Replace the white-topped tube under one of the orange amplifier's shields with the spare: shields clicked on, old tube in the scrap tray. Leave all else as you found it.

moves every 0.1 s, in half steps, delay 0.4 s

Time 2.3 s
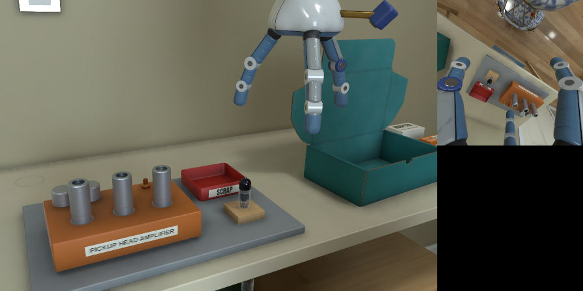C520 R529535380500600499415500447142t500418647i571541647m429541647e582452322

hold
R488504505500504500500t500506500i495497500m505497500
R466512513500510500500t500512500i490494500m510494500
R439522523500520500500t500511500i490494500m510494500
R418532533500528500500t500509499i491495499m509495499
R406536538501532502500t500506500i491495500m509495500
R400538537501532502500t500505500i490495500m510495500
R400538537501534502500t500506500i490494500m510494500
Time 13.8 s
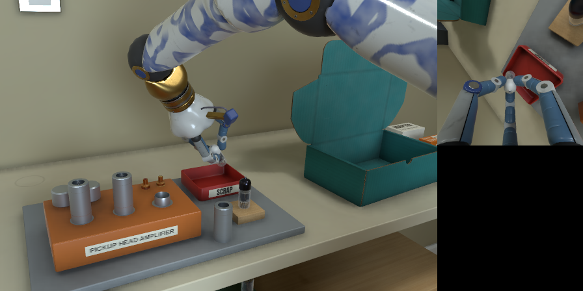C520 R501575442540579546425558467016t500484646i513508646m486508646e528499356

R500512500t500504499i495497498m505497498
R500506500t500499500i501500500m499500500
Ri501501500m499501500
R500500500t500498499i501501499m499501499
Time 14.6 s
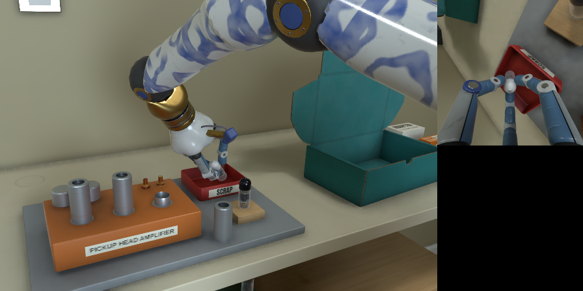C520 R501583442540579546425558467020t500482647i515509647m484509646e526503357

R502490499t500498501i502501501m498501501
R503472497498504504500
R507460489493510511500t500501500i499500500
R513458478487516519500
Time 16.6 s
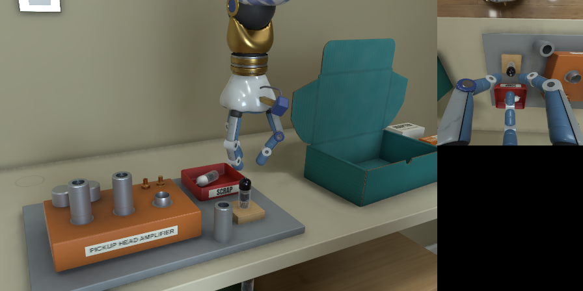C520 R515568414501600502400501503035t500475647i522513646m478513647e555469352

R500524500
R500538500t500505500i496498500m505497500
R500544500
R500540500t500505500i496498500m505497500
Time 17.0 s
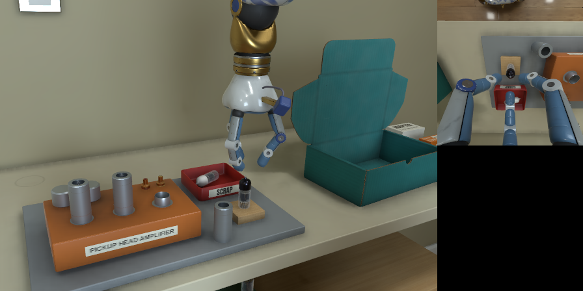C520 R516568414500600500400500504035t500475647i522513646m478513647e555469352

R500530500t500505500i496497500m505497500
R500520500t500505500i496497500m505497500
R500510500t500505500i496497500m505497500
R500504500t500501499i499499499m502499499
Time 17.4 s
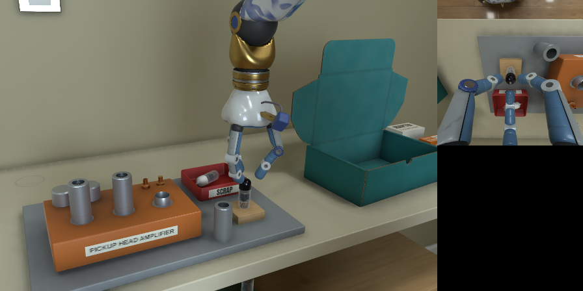C520 R516575414500600500400500504028t500478647i519511647m481511647e554472354

Rt500507496i491495495m510495494
Rt500514492i482490489m519490488
Rt500519490i476487485m524486484
hold
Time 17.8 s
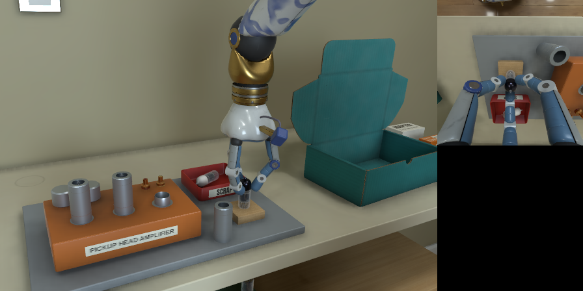C520 R516580414500600500400500504019t500483647i516509647m485508648e553473356

R500492500t500517491m523487485
R500478500i477487485m523488485
R488462495
R466454484
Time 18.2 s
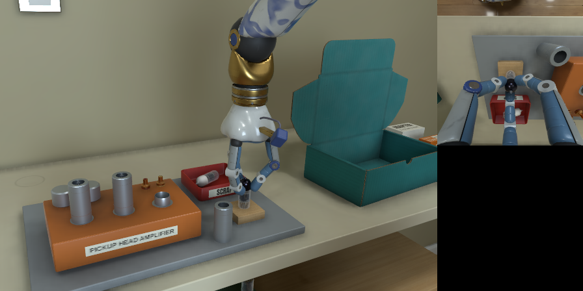C520 R516580414500600500400500504016t500485645i515508646m487507646e553473356

R441456474
R423460468
R414462463
R409464461
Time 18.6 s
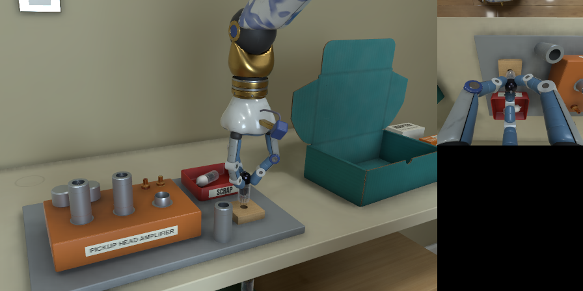C520 R515575413500600500400500504015t500485645i515509646m487507646e553472354

R412468462
R421474465
R438488474
R464510486
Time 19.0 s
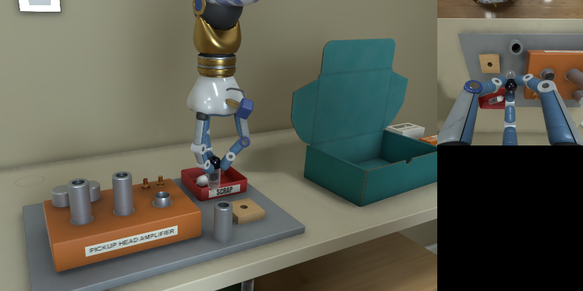C520 R499566407500600500400500504015t500485645i515509646m487507646e549472350

R486520496
R496512498
hold
hold
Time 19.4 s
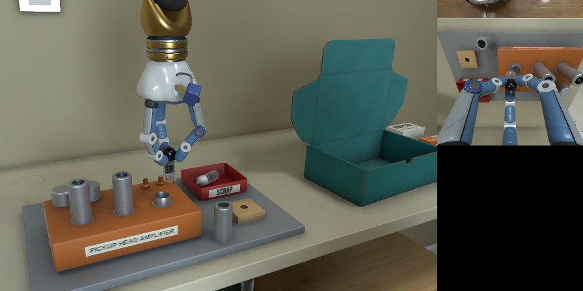C520 R483561400501600500400501504015t500485645i515509646m487507646e541477348

hold
R501508502t500518490i474486483m526487483
R501518502t500520489i473485481m527486481
R501522502i472484480e492506496
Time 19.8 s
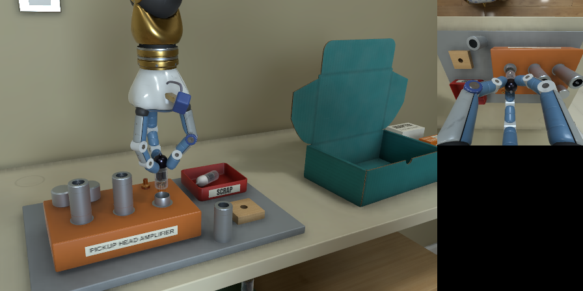C520 R481564399500600500400500504015t500485645i515509646m487507646e540478349

R501522502m527486480
R500520500
R501518502
R501518502
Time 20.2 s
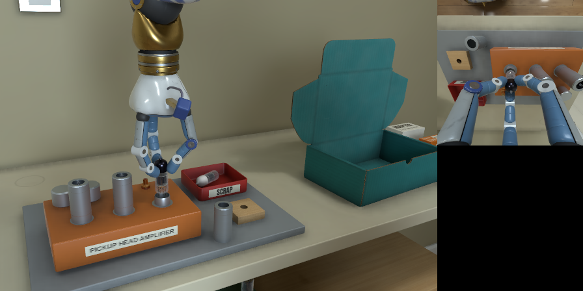C520 R481566399500600500400500504015t500486645i515509646m487507646e540478349

R501522502
R501526502
R500528500i472485481m527487481
R500522500t500520488i473485482m527485481
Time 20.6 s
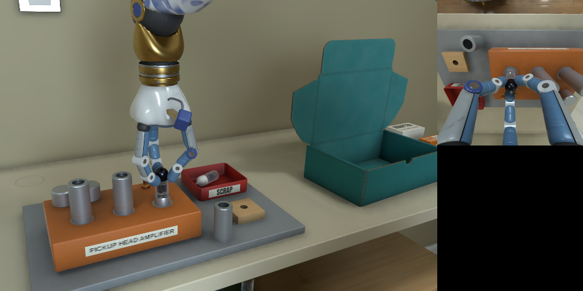C520 R481570399500600500400500504015t500486645i515508646m487507646e538480349

hold
R500514500
R500506500
R500500500
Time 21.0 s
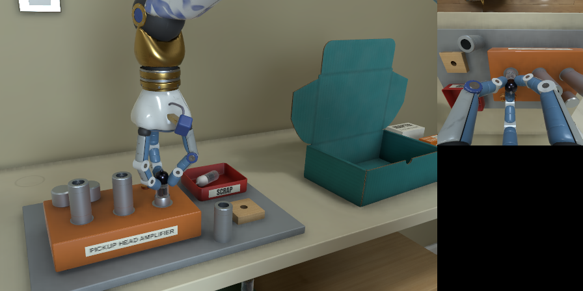C520 R481571399500600500400500504015t500486645i515508645m487507645e538480349

R500498500
R500498500
hold
hold
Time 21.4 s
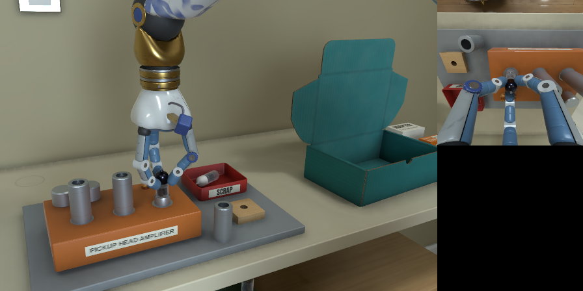C520 R481571399500600500400500504015t500486645i515508645m487507646e538480349

R500496500
R500494500
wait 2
R501496502t500511495i485492492m515492492
Rt500501500i499500500m501500500
Rt500499500i501500500m499500500
R502492499t500499499i501500499m499501499
R502476499t500498499i501500499m499501499
R502462499t500498499i501501499m498501499
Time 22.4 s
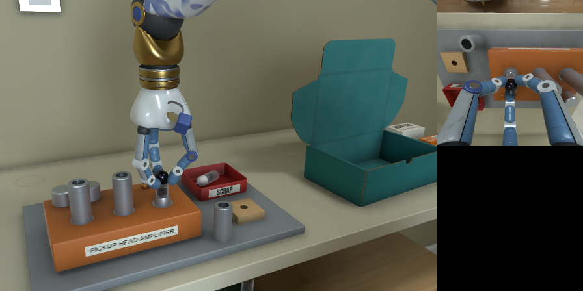C520 R481571399500600500400500504016t500485646i515509646m487507646e538480349

R509454498t500491501i507505500m491505500
R520458496t500490501i507505501m490506501
R545486491t500492501
R568518484t500496501
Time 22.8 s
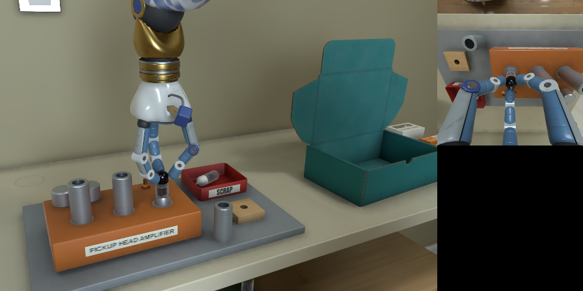C520 R481567399500600500400500504020t500483645i518509646m485508646e539479349

R582538483
R585544483t500499500
R571536484
R549524490
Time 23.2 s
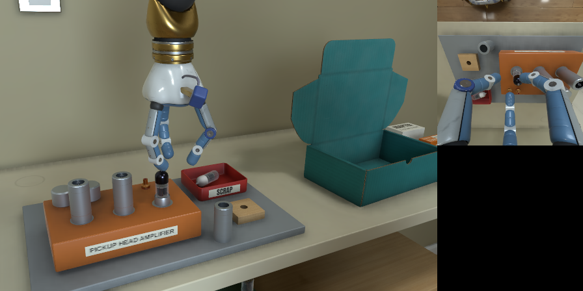C520 R488562398500600500400500504039t500473646i524514646m476514647e544474346

R525514495
hold
hold
hold
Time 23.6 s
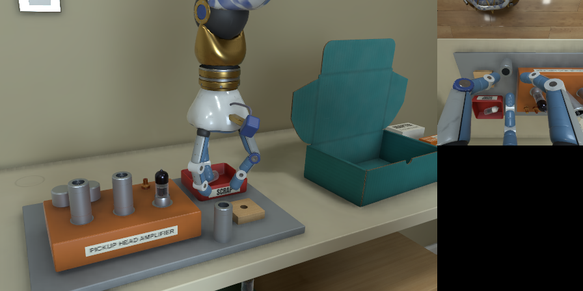C520 R504570394500600500400500504041t500471646i524514647m475514647e552467343

R503516500
R503534500t500502500i498499500m503499500
R500544500t500504500i496498500m505498500
R499544498t500504500i496497500m505497500
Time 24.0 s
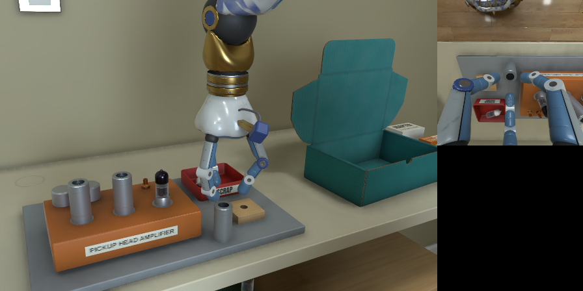C520 R506572394500600500400500504041t500471646i524514647m475514647e553466343

R500534500t500504500i496497500m505497500
R500524500t500504500i496497500m505497500
R500514500t500504500i496498500m505497500
R500506500t500504500i495498500m502499500
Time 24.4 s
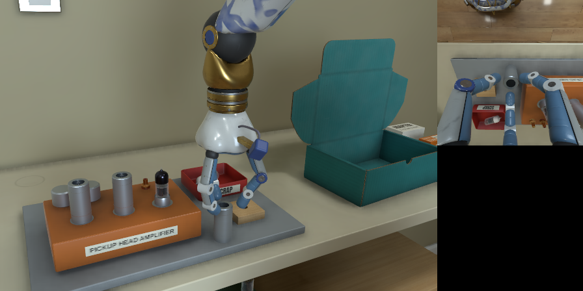C520 R506579394500600500400500504035t500474646i522513647m478513647e551468345

Rt500503499i495497498m505497498
Rt500509496i487492493m514492492
R500502500t500515493i480488488m521487487
Rt500516492i479488487m522487486
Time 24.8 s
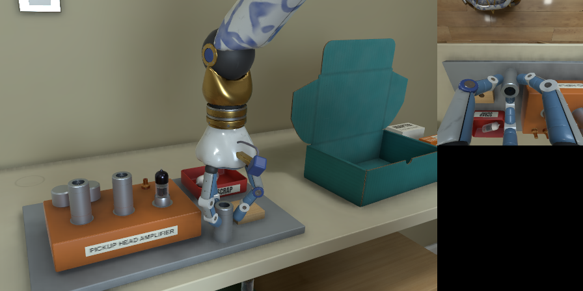C520 R506583394500600500400500504027t500478647i519511647m482511647e549470347

R500498500m521487487
R500482500i480489488
R500460500
R496434501
R488416502
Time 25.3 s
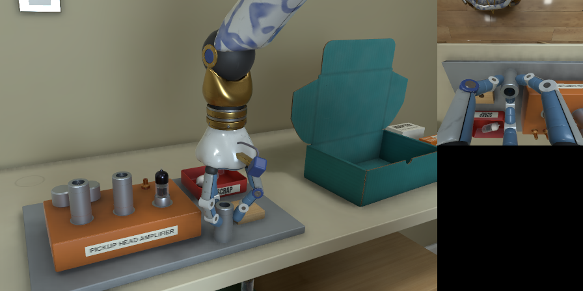C520 R506584394500600500400500504024t500480646i517509646m483510646e549470347

R480410504
R468414506
R452428509
R439444512
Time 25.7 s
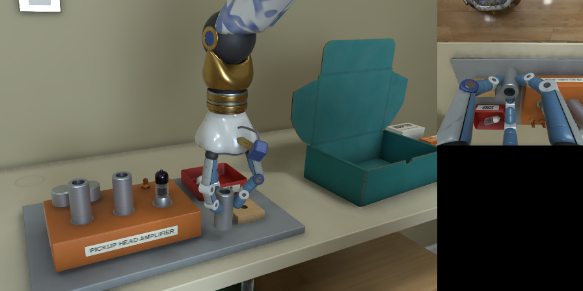C520 R506576394500600500400500504024t500480646i517509646m483510646e552468345

R428460514e455532512
R422470516
R432484513
R452498509
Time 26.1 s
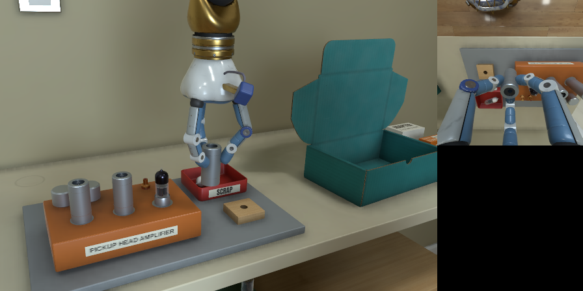C520 R499558395500600500400500504023t500480646i517509646m483510646e553466342

R477502504
R494502502
hold
hold
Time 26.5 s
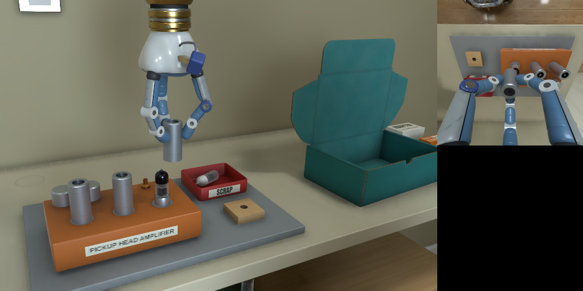C520 R484551398501600500400501504023t500480646i517509646m483510646e544474346

R500514500t500518491i477488486m524485485
R500528500t500521489i474486483m526483482
R500538500t500521488i473486482m527483481
R500542500
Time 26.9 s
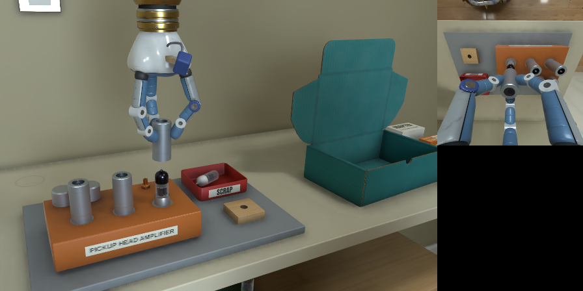C520 R481551399500600500400500504023t500480646i517509646m483510646e542476347

R500546500
R500546500
R500540500
R500532500
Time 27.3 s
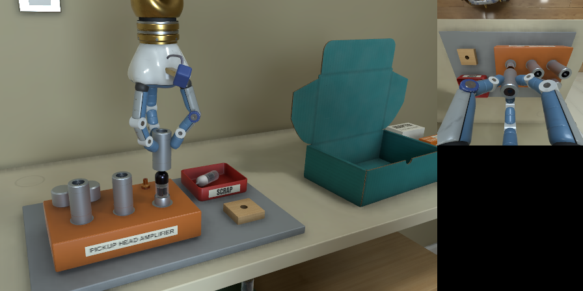C520 R481556399500600500400500504023t500480646i516509646m483510646e541476347

R500526500
R500520500501500502500
R500518500
R500518500
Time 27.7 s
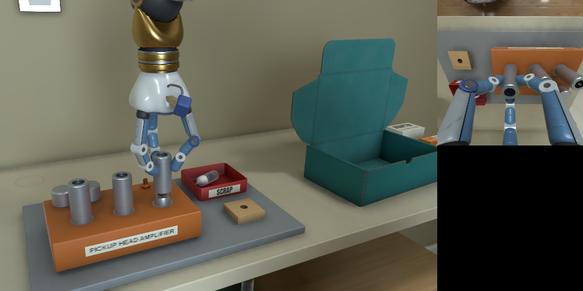C520 R481566399501600500400501504023t500480645i516510646m483510646e539479348

R500518500
R500522500
R500522500
hold
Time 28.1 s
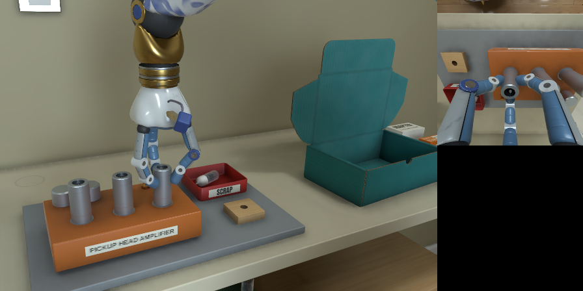C520 R481571399500600500400500504023t500480645i516510646m483510646e539480349

R501508502
R501500502
R501498502
R501494502
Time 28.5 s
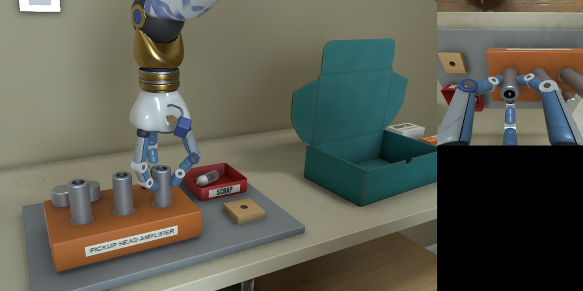C520 R481572399499600501400499504023t500480645i516510645m483510646e538480349

hold
hold
Rt500516493i480488488m522487487
R501498502t500506498i493496497m508495497
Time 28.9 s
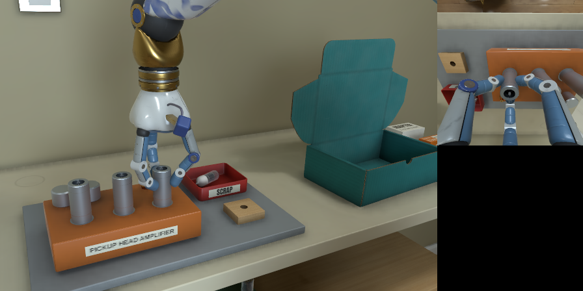C520 R481571399500600500400500504023t500480645i516510645m483510646e538480349

R501496502t500499500i500501500m499500500
R501490502i501501500
R501474502t500498499m499501499
R503454497t500498499i501500499m499501499
R508434488t500494500i505503499m494503500
R512420477t500488501i512507500m488506500
R519418463t500483501i516509501m485508500
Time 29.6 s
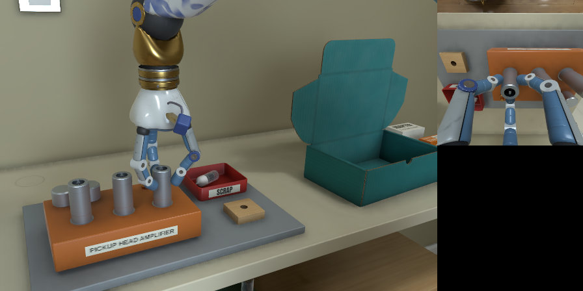C520 R481571399500600500400500504027t500478646i518511646m482511647e539480349

R524424454t500481501i517509501m484509500
R522438461t500481501i516509501m484509501
R515458471t500482500i516509500m484510500
R508480485t500482500i516509500m484510500
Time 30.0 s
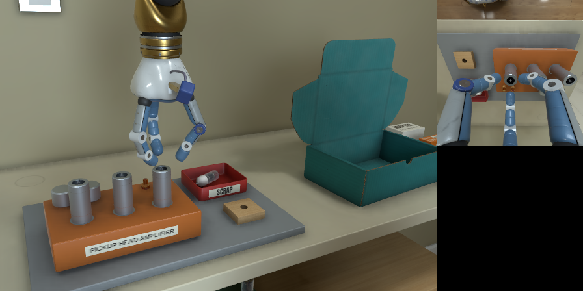C520 R482557397500600501400500504040t500471645i523514645m476514646e543474346

Rt500482500i516509500m484509500
Rt500484500i516509500m484509500
Rt500482500i516509500m484509500
Rt500489500i512507499m487507499
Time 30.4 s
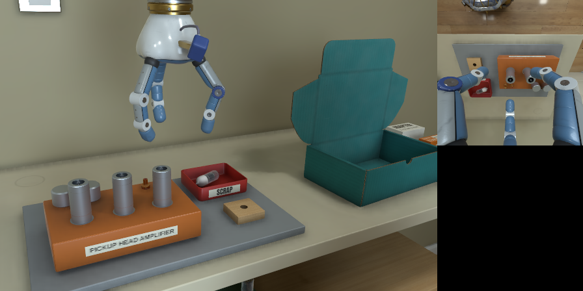C520 R486544389500600501400499504086t500447647i543525647m457525647e550467339

hold
Rt500499500
Ri501501500
hold
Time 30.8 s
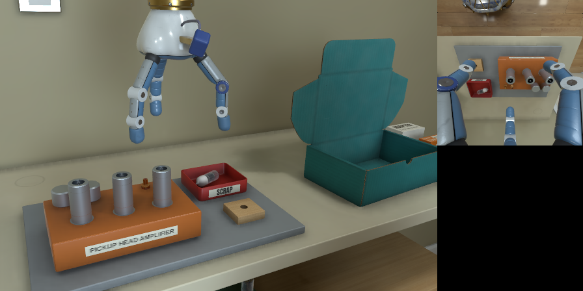C520 R487543388500600500400500504133t500424647i564537647m436537647e550466339

hold
hold
hold
hold
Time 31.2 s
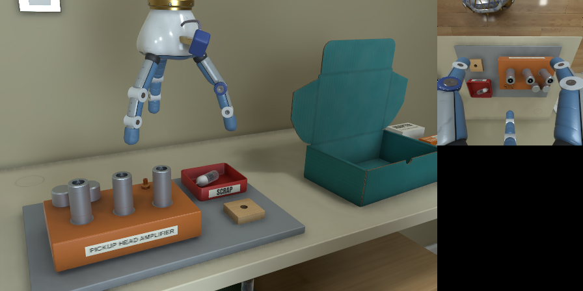C520 R487543388500600500400500504142t500418647i571541646m429541646e550466339

hold
hold
hold
hold
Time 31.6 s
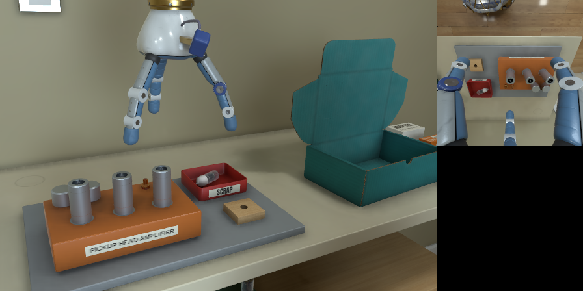C520 R487543388500600500400500504142t500418647i571541646m429541646e550466339

hold
hold
hold
hold
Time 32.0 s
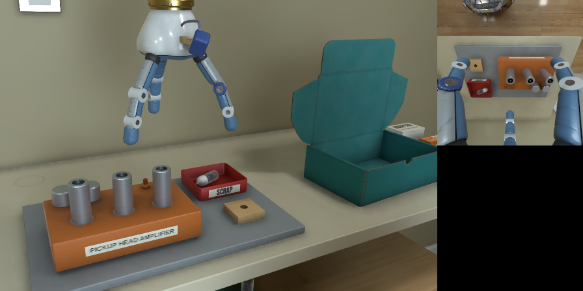C520 R487543388500600500400500504142t500418647i571541646m429541646e550466339

done
